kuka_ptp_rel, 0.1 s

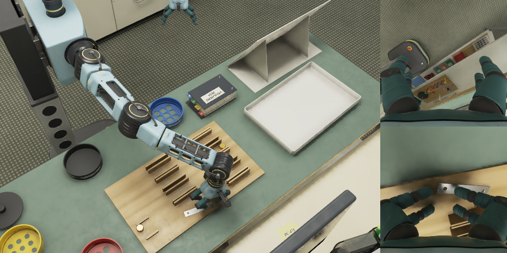R joints 71 86 -95 40 99 -81 133, 250 -749 9, -19 0 -98, -98 -1 19, 32, tips 19 -24 109, 19 24 109, -19 24 109, -19 -24 109. L joints 80 9 -71 59 -108 100 18, 570 49 106, 0 1 -100, 88 -48 0, 112, tips 19 72 127, 19 -72 127, -19 -72 127, -19 73 127. Torso joints 632. Base. Camera -91 -1235 1297, 28 51 -81, 87 -49 0

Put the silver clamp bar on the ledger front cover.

R: PTP_REL {A1 -0.30, A2 0.83, A3 -0.08, A4 1.02, A5 0.28, A6 0.21, A7 0.14}
R: GRIP(32.5)
L: PTP_REL {A1 0.02, A2 -0.06, A3 -0.01, A4 -0.07, A5 -0.01, A6 0.00, A7 0.00}
